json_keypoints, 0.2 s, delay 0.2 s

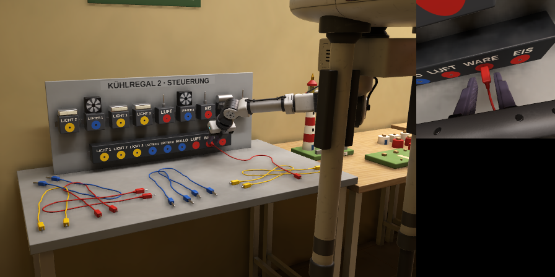R 966 -3 84, 69 -1 -72, -1 -100 0, 28. Base. Camera -535 809 508, 86 -45 -24, -46 -89 0
{"arm": {"points": [882.8, -2.7, 170.6, 966.0, 20.5, 83.9, 965.4, -27.3, 83.8]}, "base": [0.0, 0.0, 0.000]}

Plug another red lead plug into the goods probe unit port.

{"arm": {"points": [809.4, -7.7, 202.5, 887.2, 19.1, 111.9, 888.7, -28.8, 111.8]}}
